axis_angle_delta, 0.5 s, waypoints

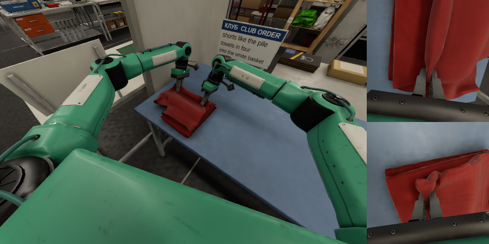R 633 71 63, -26 21 -94, -90 31 32, 8. L 701 238 63, -32 1 -95, -88 37 30, 8. Base. Head 18 52. Camera 128 24 529, 58 19 -79, 31 -95 0

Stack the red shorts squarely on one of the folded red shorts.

right position: 1.0 -0.4 -0.7; rotation: 0.37 0.89 -0.26 1.7; gripper: 0.5
left position: 1.1 -0.4 -0.8; rotation: 0.40 0.88 -0.24 1.9; gripper: 0.6
base: 0.0 0.0 0.0
